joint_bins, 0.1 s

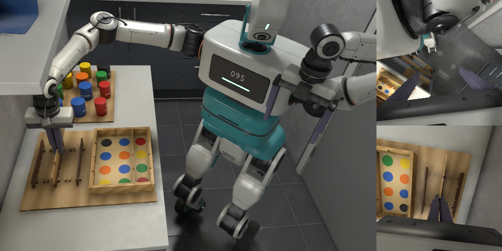R joints 105 45 -116 66 -75 80 -28, 567 -384 92, 1 -1 -100, 70 -71 1, 4. L joints 5 132 45 129 -27 91 -123, 217 214 333, 0 0 -100, 0 100 0, 128. Torso joints 321. Base. Camera 933 326 911, -62 -38 -68, -59 80 9

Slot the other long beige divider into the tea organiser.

134 134 128 150 125 129 143 0 128 128 128 128 128 128 128 255 128 128 128 128
